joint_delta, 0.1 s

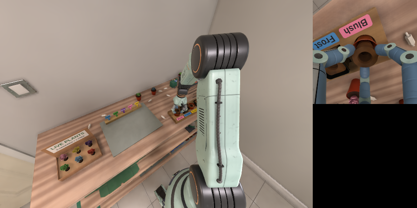R joints 33 26 109 6 40 -68, 379 -253 929, -1 1 -100, 86 51 0, 37, tips 0 -27 147, 23 14 146, -22 13 146. Torso joints 283. Base. Head -33 46. Camera 39 166 1535, 58 -38 -72, -55 -84 0

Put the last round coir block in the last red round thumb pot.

R500500500500500500501t500499500i501501500m499501500 B500500500
